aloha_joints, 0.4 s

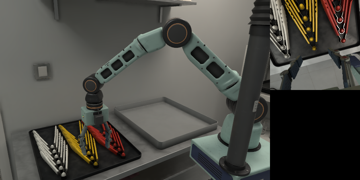R joints -65 42 -5 88 4 50 49, 300 489 106, 1 0 -100, 16 -99 0, 92. Torso joints 426. Base. Camera -470 635 614, 88 -36 -31, -37 -93 3
[-1.133, 0.739, -0.091, 1.530, 0.071, 0.875, 0.860, 0.66, 0.426, 0.000, 0.000, 0.000]

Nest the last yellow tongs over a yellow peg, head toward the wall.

[-1.136, 0.554, -0.092, 1.681, 0.059, 0.908, 0.854, 1.00, 0.426, 0.000, 0.000, 0.000]
